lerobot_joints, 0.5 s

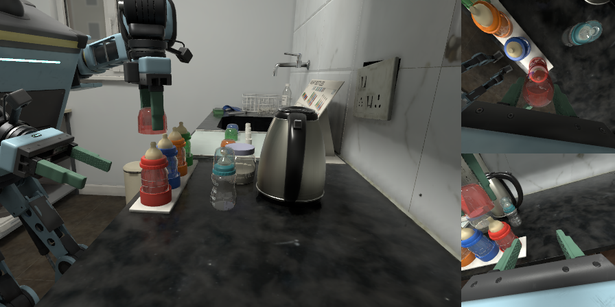R joints 86 63 -85 140 -4 -66 85, 504 -208 106, 92 18 -36, 19 -98 0, 72. L joints 126 -10 -90 51 -82 95 -71, 556 -89 179, 1 -1 -100, 74 -67 1, 56. Torso joints 415. Base. Camera 856 -582 276, -25 93 -27, 96 27 3
{"right_j1.pos": 86.5, "right_j2.pos": 63.2, "right_j3.pos": -85.2, "right_j4.pos": 139.6, "right_j5.pos": -3.7, "right_j6.pos": -66.0, "right_j7.pos": 84.8, "right_grip.pos": 65, "left_j1.pos": 126.0, "left_j2.pos": -9.7, "left_j3.pos": -89.5, "left_j4.pos": 50.9, "left_j5.pos": -81.8, "left_j6.pos": 94.6, "left_j7.pos": -70.9, "left_grip.pos": 51, "t1.pos": 415.0, "forward.pos": 0.0, "left.pos": 0.0, "turn_left.pos": 0.0}

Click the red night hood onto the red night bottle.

{"right_j1.pos": 86.2, "right_j2.pos": 63.2, "right_j3.pos": -85.3, "right_j4.pos": 139.6, "right_j5.pos": -4.6, "right_j6.pos": -66.0, "right_j7.pos": 85.0, "right_grip.pos": 65, "left_j1.pos": 124.8, "left_j2.pos": -9.5, "left_j3.pos": -90.1, "left_j4.pos": 51.6, "left_j5.pos": -82.5, "left_j6.pos": 93.4, "left_j7.pos": -70.5, "left_grip.pos": 41, "t1.pos": 415.0, "forward.pos": 0.1, "left.pos": 0.0, "turn_left.pos": 0.0}
